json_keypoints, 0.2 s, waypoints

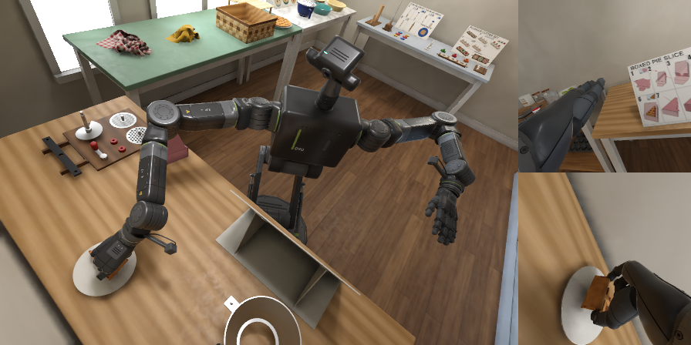R 554 -571 883, -16 -40 -90, 92 -39 1, 37, tips 15 12 125, 15 82 125, 6 45 63, -10 42 56, -22 41 51. L 361 330 1056, 33 -47 -82, -86 21 -46, 29, tips 55 -104 74, 27 -143 97, 5 -153 102, -18 -145 98, -40 -123 85. Base. Camera 809 -262 1676, -66 9 -75, -7 98 18
{"right": {"points": [573.0, -522.2, 990.9, 527.8, -559.4, 882.3, 580.1, -581.8, 883.2], "thumb": [15.1, 11.5, 124.5], "index": [15.4, 82.2, 125.2], "middle": [6.2, 44.7, 62.8], "ring": [-10.3, 42.3, 55.9], "little": [-21.7, 41.5, 50.9]}, "left": {"points": [321.6, 386.3, 1154.6, 339.4, 335.2, 1044.7, 382.0, 324.8, 1067.6], "thumb": [55.3, -103.8, 74.2], "index": [26.6, -143.2, 97.1], "middle": [4.5, -153.4, 101.8], "ring": [-17.8, -144.5, 97.8], "little": [-39.7, -123.0, 85.4]}, "base": [0.0, 0.0, 0.000]}

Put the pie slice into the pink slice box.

{"right": {"points": [573.0, -522.3, 1016.0, 535.0, -562.7, 907.6, 573.0, -579.0, 908.3], "thumb": [14.9, 19.3, 123.8], "index": [15.8, 75.2, 124.8], "middle": [6.2, 44.7, 62.7], "ring": [-10.6, 42.6, 55.5], "little": [-21.4, 41.5, 50.9]}, "left": {"points": [321.2, 386.4, 1154.6, 339.2, 335.3, 1044.7, 381.8, 324.8, 1067.7], "index": [26.6, -142.7, 96.9], "middle": [4.7, -152.7, 102.2], "ring": [-17.7, -144.7, 97.6], "little": [-39.6, -123.0, 85.4]}}
